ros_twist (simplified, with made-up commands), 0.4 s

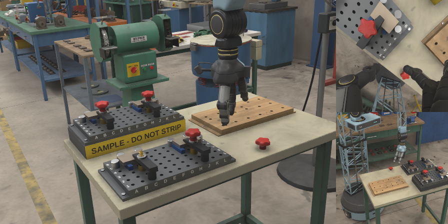R 540 204 140, 0 0 -100, 31 -95 1, 58, tips 0 -41 175, 30 124 157, 0 40 178, -30 123 159. Camera -29 1169 570, 60 -72 -35, -78 -63 -6

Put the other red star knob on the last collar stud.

twist: {linear: {x: -0.061, y: -0.081, z: -0.055}, angular: {x: 0.01, y: 0.00, z: 1.53}}
gripper: {position: 0.058}
thumb: {thumb_x: 0.000, thumb_y: 0.000, thumb_z: 0.000}
index: {index_x: 0.000, index_y: 0.000, index_z: 0.000}
middle: {middle_x: 0.000, middle_y: 0.000, middle_z: 0.000}
ring: {ring_x: 0.000, ring_y: 0.000, ring_z: 0.000}
